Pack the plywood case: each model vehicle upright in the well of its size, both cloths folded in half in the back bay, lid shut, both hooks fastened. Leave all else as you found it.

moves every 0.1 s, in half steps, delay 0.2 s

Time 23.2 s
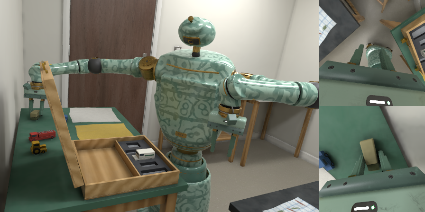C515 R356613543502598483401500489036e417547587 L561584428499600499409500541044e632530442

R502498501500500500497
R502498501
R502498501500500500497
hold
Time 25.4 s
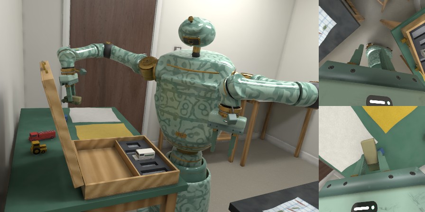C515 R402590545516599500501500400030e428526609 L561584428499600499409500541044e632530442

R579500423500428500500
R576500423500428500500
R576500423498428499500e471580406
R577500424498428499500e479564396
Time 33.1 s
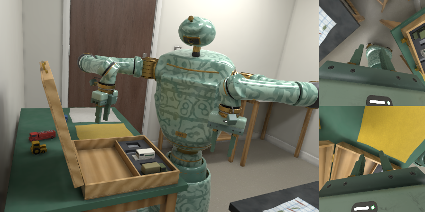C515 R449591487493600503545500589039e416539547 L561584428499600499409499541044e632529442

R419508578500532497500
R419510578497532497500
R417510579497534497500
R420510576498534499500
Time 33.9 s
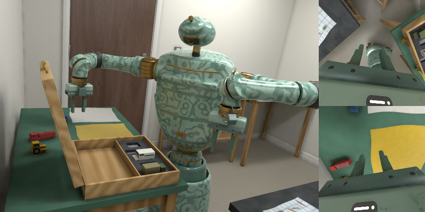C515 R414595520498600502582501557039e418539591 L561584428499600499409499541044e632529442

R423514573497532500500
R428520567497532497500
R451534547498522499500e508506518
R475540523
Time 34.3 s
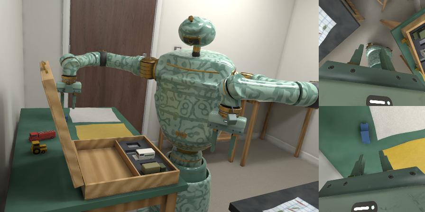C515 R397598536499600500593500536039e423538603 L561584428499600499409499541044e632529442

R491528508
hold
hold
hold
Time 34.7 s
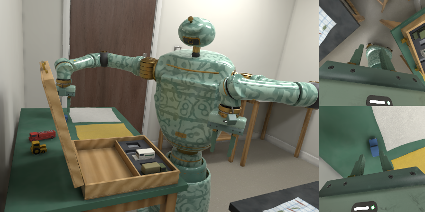C515 R390605542500600500596500527039e424538605 L561584428499600499409500541044e632530442

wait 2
R501498498
hold
R501500498
hold
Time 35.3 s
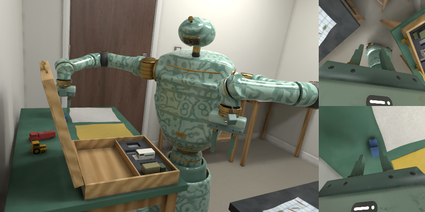C515 R390605542500600500596500527039e424538605 L561584428499600499409500541044e632530442

hold
hold
R502516507500502500500
R504534514
R504542511500502500500
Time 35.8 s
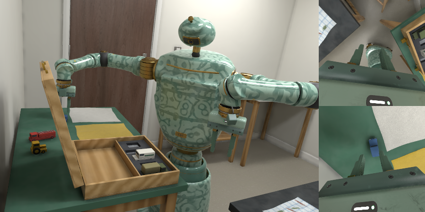C515 R390605542500600500596500527039e424538605 L561584428499600499409500541044e632530442

R502538504
R502522501
R500506500
hold
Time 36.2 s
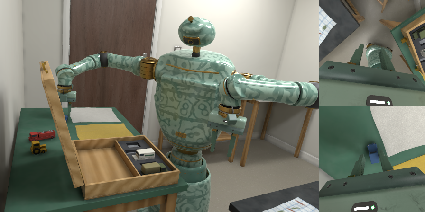C515 R391613544500600500597500526039e424539605 L561584428499600499409500541044e632530442

hold
R502500501500500500497
R502500501500500500496
hold
R500498500500500500497
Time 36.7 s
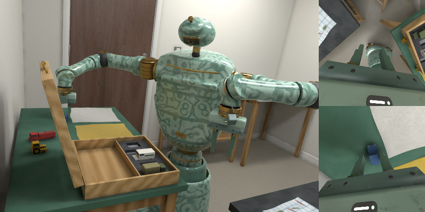C515 R391614544500600500597500526036e424539605 L561584428499600499409500541044e632530442

hold
R500498500500500500497
hold
R500500500499500502497
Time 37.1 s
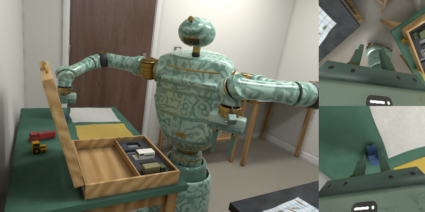C515 R391614544500600500597500526032e424539605 L561584428499600499409500541044e632530442

hold
R500498503500500500497
hold
R502500501500500500497
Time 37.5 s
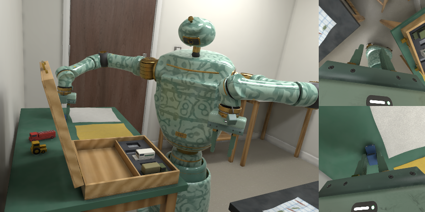C515 R391614544499600500597501526026e424539605 L561584428499600499409500541044e632530442

hold
hold
R500468500500498500496
R504438498500492500508
R519424487500480500500
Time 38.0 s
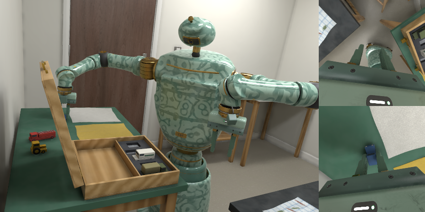C515 R391614544500600500597500526023e424539605 L561584428499600499409500541044e632530442

R536428471500468500500
R556448448500462500500
R574472434501464498500
R583486427501466498500
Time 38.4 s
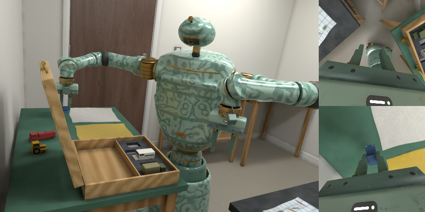C515 R394600541499600499592501539023e425537606 L561584428499600499409500541044e632530442

R583488427500466500500
R584488425500464500500
R583486427500464500500
R583488427500466500500e476508421
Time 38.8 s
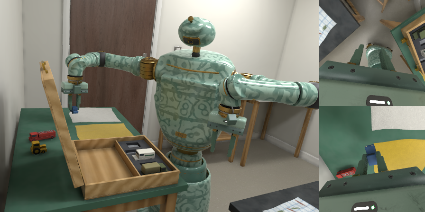C515 R410595526499600500579501561023e420538597 L561584428499600499409500541044e632530442

R582488428498466499500e481500419
R582488425498464499500
R580490427500466500500
R583490427500466500500
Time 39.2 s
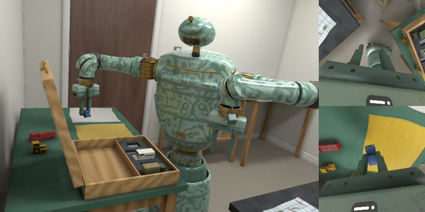C515 R428593510499600500561501580023e415540581 L561584428499600499409500541044e632530442

R584492425500466500500
R583494427498466499500
R583494427498464499500
R582494428498464499500
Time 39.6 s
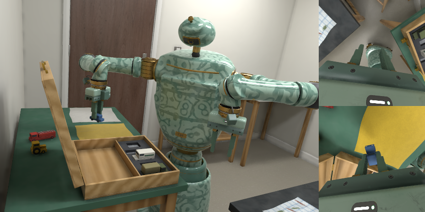C515 R445591494499600500539500592023e414540558 L561584428499600499409500541044e632530442

R583496427500466500500
R583498427500466500500
R583500427498466499500
R583500427498466499500
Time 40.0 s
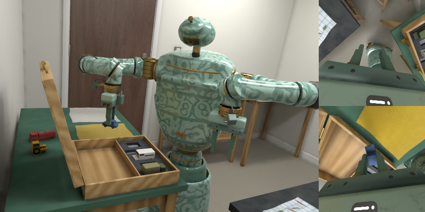C515 R462590478500600500513500599023e420540535 L561584428499600499409500541044e632530442

R582500425498466499500
R582500425497464500500
R580502427497464500500
R582504428498464499500
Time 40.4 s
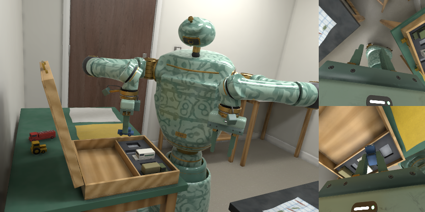C515 R480591462500600501488499599023e433538515 L561584428499600499409500541044e632530442

R576510431498466499500e582506439
R559524445498474499500
R539540462497484500500
R518546479
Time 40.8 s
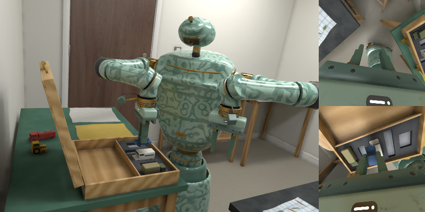C515 R497592446500600501462499593023e450537500 L561584428499600499409500541044e632530442

R508546491498498499500
R500530497
hold
hold
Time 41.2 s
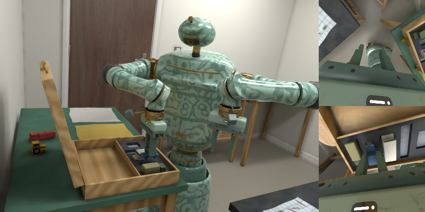C515 R503601441500600500456500590023e457542496 L561584428499600499409500541044e632530442

hold
hold
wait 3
R502506504505500494500
R506514505509500487500
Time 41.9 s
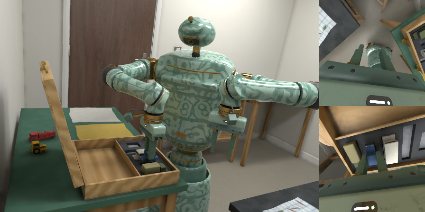C515 R502602440500600500456500590023e457543496 L561584428499600499409500541044e632530442

R505520504510500482500
R500518500507500483500
R496512499505500488500
R494506498501500498500
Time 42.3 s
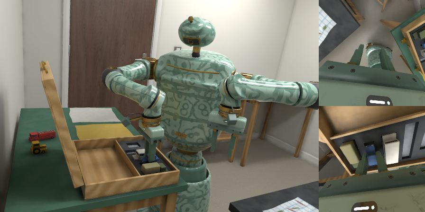C515 R503605441508600505455499590023e456546497 L561584428499600499409500541044e632530442

R496506499495500509500
R500506500490500518500
R502508501490500520500
R502506501491500516500
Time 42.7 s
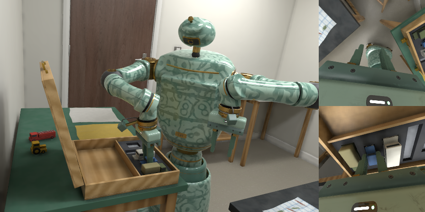C515 R502607441511599506455499590023e456548497 L561584428499600499409500541044e632530442

R502502501
hold
hold
R499500502500500500510
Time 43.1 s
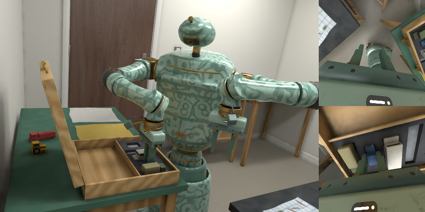C515 R503609441500600500455500589023e457546496 L561584428499600499409500541044e632530442

R499500502502500501509
hold
R502498501500500500500
R502484501
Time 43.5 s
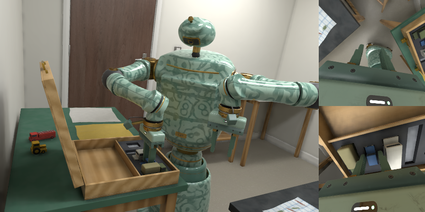C515 R502609441499600501455499590032e457547496 L561584428499600499409500541044e632530442

R502456501
R491436511499498502500
R472432523497496503500e466462518
R447448539499494504500e444472533
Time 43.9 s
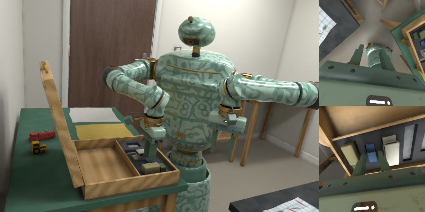C515 R503603441499600500455500589032e457544496 L561584428499600499409500541044e632530442

R427470553499494504500
R416490562500494503500
R412496564499494502500
R412494564497494503500
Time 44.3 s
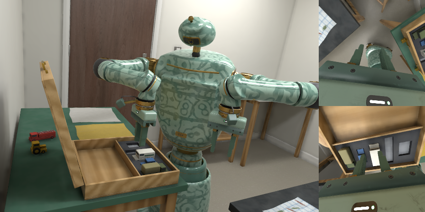C515 R491594450497600498452500588032e446538503 L561584428499600499409499541044e632530442

R413494562499496504500
R412494564499496504500
R414496565500494503500
R414496565500494503500
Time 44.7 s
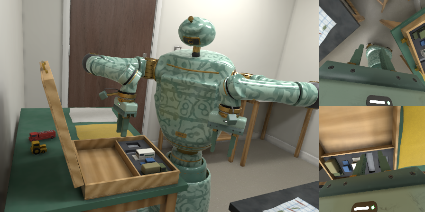C515 R472593463495600496448501586032e430536518 L561584428499600499409499541044e632530442

R412496564499494504500e456500592
R412494564499494504500
R412494564499494504500
R411494563499494504500
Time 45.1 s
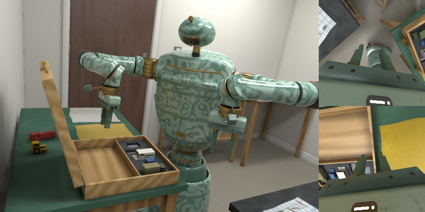C515 R454592477493600494444501583032e419534538 L561584428499600499409499541044e632530442

R410496560499494504500
R407498551499496504500
R401500541499496504500
R398504519499494504500
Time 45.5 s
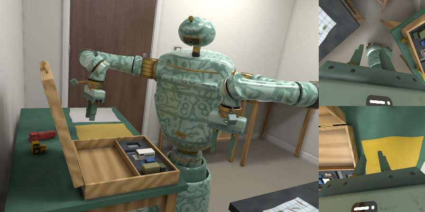C515 R435591489491599492441501581032e414534558 L561584428499600499409499541044e632530442

R396510497499494504500
R399514478499494504500
R403516462497494503500
R408520456496494505500
